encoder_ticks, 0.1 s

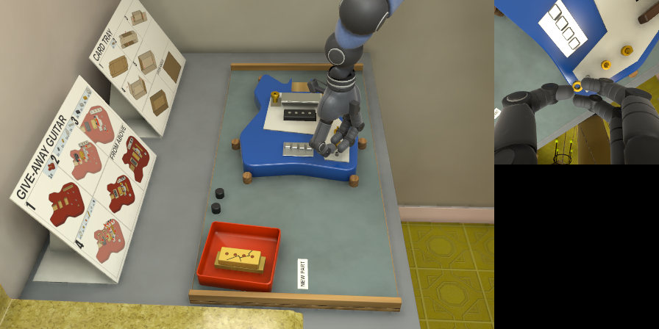R joints 127 36 -125 119 -66 20 -73, 667 -187 96, 0 0 -100, -47 -88 0, 3, tips 0 -16 159, 15 16 161, -15 5 159. Torso joints 548. Base. Camera 490 762 911, 29 -68 -67, -93 -35 -5
3496,2455,623,3405,1303,2275,1215,3,0,-16,159,15,16,161,-15,5,159,548,0,0,2048

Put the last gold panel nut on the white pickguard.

3500,2474,609,3428,1305,2265,1161,0,0,-11,157,15,9,158,-15,5,159,550,0,0,2048
